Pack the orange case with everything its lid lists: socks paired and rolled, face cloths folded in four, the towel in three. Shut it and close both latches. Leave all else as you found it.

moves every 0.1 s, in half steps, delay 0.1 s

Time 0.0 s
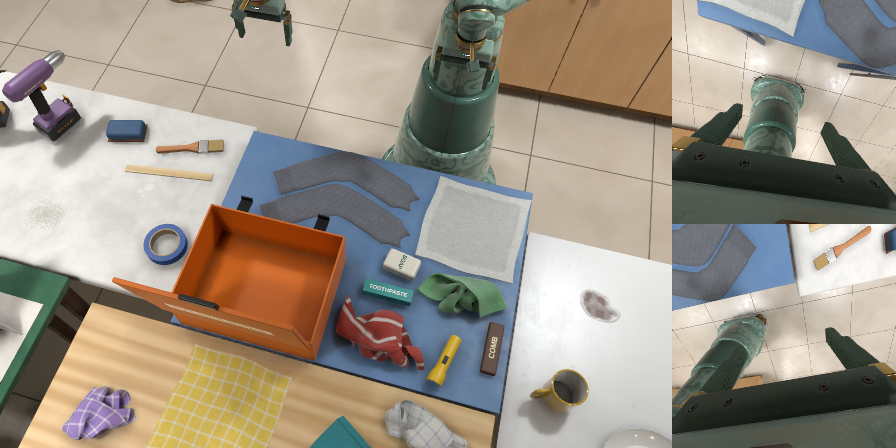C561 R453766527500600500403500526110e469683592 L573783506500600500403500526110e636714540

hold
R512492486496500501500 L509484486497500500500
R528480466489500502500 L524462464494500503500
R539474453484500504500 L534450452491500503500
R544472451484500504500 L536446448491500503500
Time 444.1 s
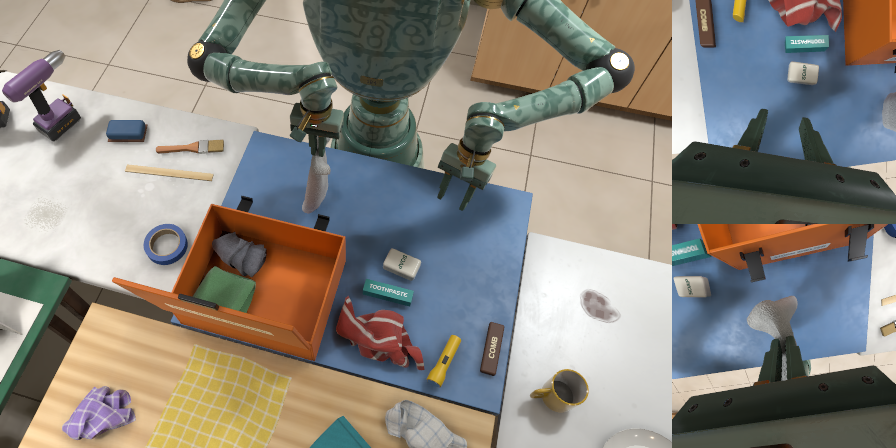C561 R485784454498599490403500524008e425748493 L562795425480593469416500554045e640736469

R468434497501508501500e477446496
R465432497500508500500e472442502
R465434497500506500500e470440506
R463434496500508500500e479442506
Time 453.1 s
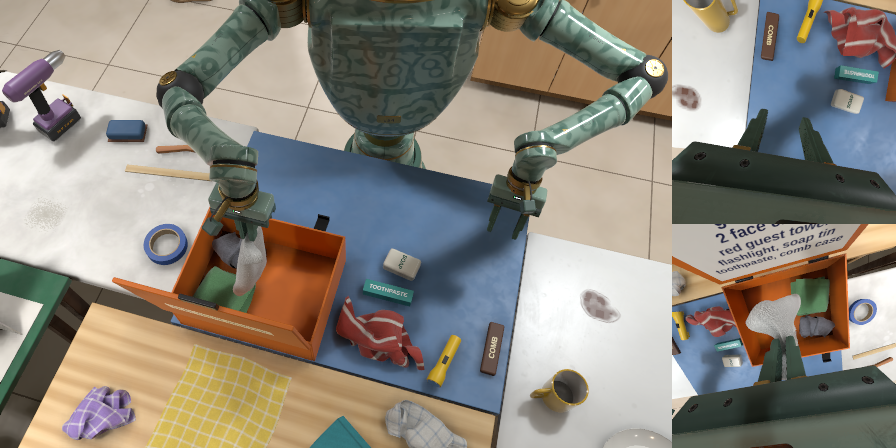C561 R453759386497599490404500528008e419727450 L589795405486593466407500536045e656736464

R493544487
R492544488
R493544487
R493542487
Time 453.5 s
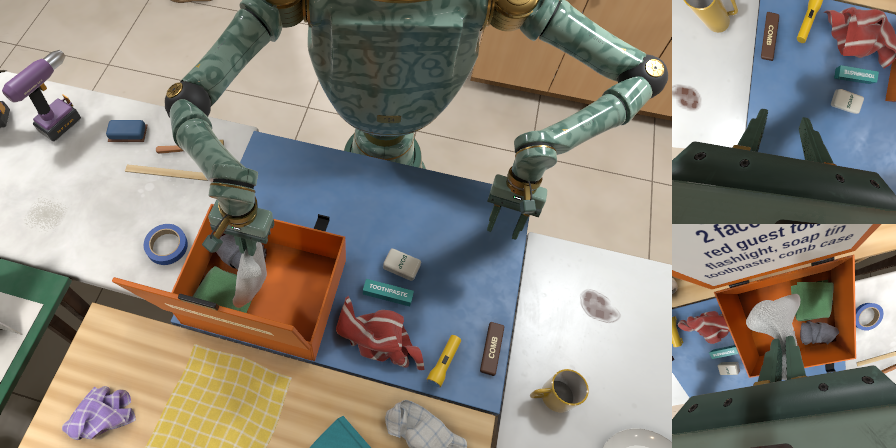C561 R451769382497599490404500528008e421734450 L589795405486593466407500536045e656735464

R496542493
R497542497
R499540499
R500540500
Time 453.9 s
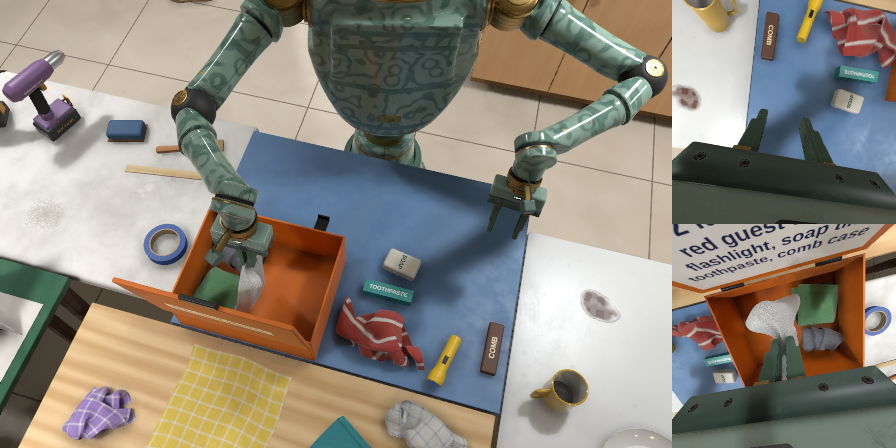C561 R451779381497599490404500528008e423740451 L589795405486593466407500536045e656735464

R500542500
R500540500
R507530499500498503500
R516518496503498506500
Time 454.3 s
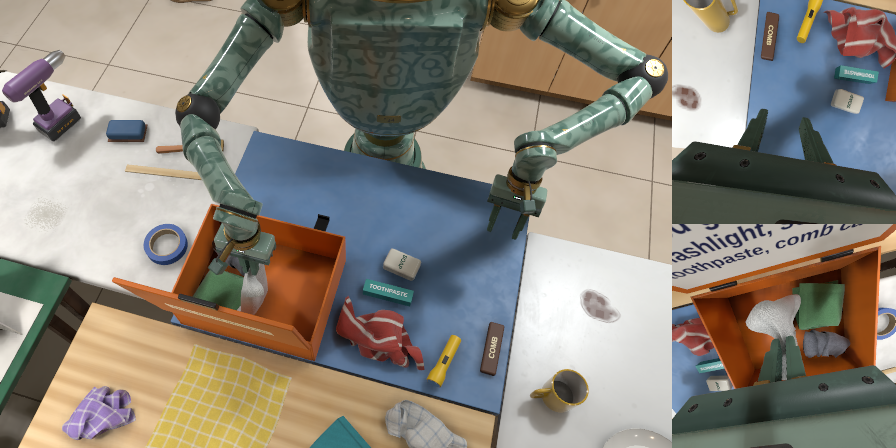C561 R451788380497599490404500528008e424745452 L589795405486593466407500536045e656735464

R517512495501500507500
R520512495501500507500
R520516495501498507500
R524516494501498507500
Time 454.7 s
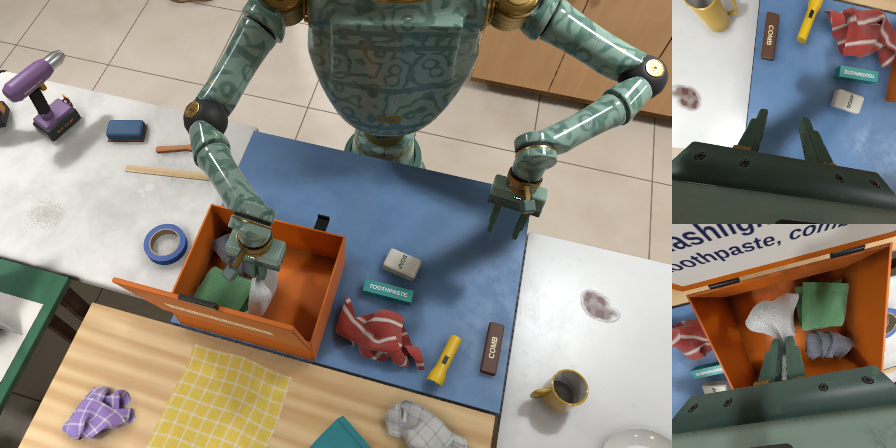C561 R455792379492599492404495528008e428746449 L589795405486593466407500536045e656735464

R524518494501500507500
R524518494501500507500
R521518497
R519516496
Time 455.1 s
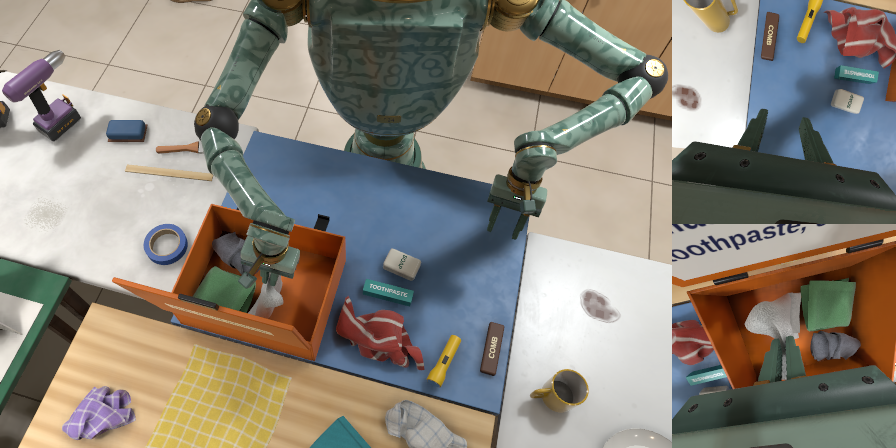C561 R460796377487599493404490528008e434747446 L589795405486593466407500536045e656735464

R516518496
R516518496
R519518496
R516518496
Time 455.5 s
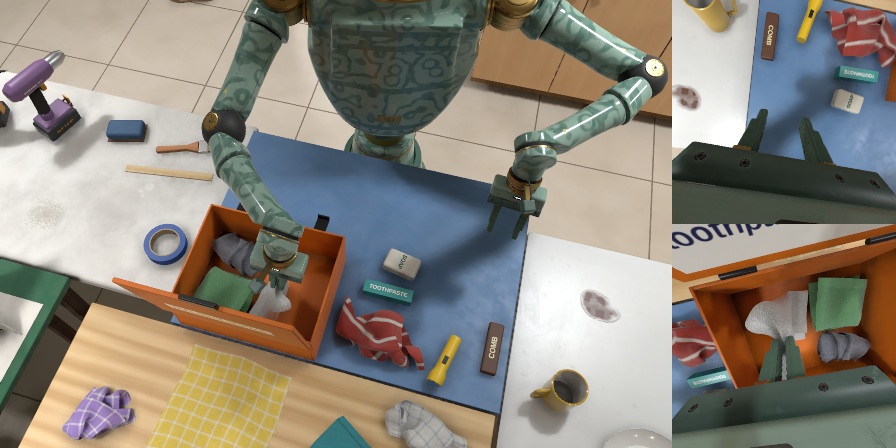C561 R464800376487599493404490528008e438749445 L589795405486593466407500536045e656735464

R516518496499500499500
R514518495499500496500
R516520496
R516520496499498496500
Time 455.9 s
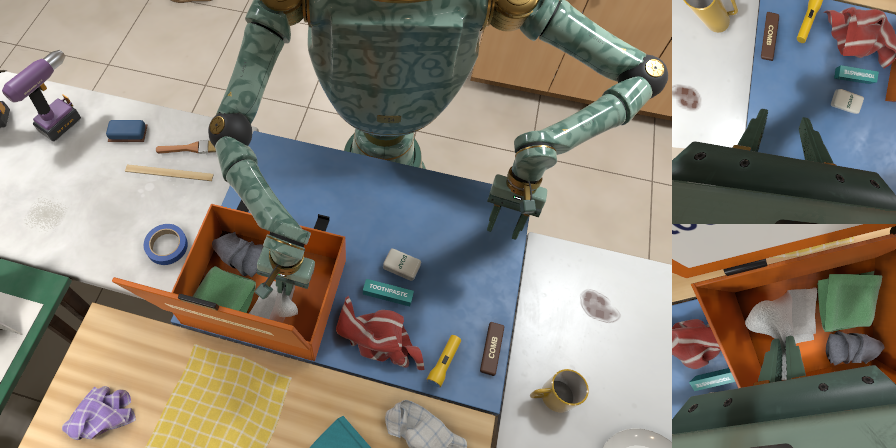C561 R467805375489599492404492528008e441751445 L589795405486593466407500536045e656735464

R516520496
R514518498499500496500
R514520498497500491500
R516522496495500486500
